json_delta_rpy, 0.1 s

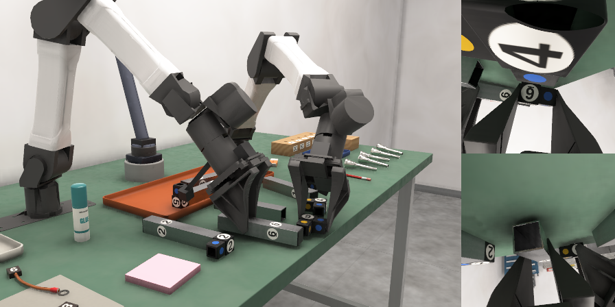R 429 -121 819, 65 12 -75, -19 98 0, 25. L 513 -29 817, 16 -67 -72, 97 26 -2, 46. Camera 868 -680 1103, -63 74 -22, 76 65 1

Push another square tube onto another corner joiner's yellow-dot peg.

{"right": {"position": {"x": 1.9, "y": 1.9, "z": 14.0}, "rotation": {"roll": 1.3, "pitch": -0.1, "yaw": -0.1}, "grip": 0.19}, "left": {"position": {"x": -4.5, "y": 5.7, "z": 14.4}, "rotation": {"roll": -1.3, "pitch": 0.9, "yaw": 1.4}, "grip": 0.48}}
